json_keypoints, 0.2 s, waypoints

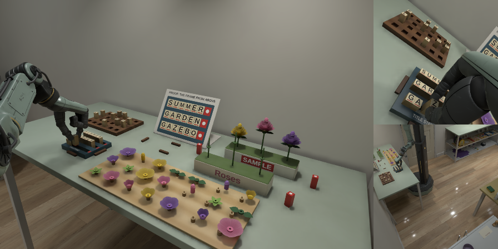R 153 331 65, 2 1 -100, 75 66 2, 2, tips 19 41 148, 21 71 150, 8 54 76, -13 52 67. Camera 351 -544 445, 22 90 -38, 97 -23 3
{"arm": {"points": [151.2, 329.0, 185.2, 145.2, 323.5, 64.9, 161.8, 338.1, 65.5], "thumb": [19.1, 41.2, 148.0], "index": [21.4, 70.7, 149.9], "middle": [8.4, 53.9, 76.2], "ring": [-13.4, 51.7, 67.3]}}

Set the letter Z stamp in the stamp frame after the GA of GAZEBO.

{"arm": {"points": [149.8, 331.0, 183.1, 144.3, 327.2, 62.8, 159.5, 340.2, 63.4], "thumb": [20.3, 54.4, 143.9], "index": [23.2, 57.5, 145.1], "middle": [8.4, 53.9, 76.1], "ring": [-13.4, 51.8, 67.2]}}
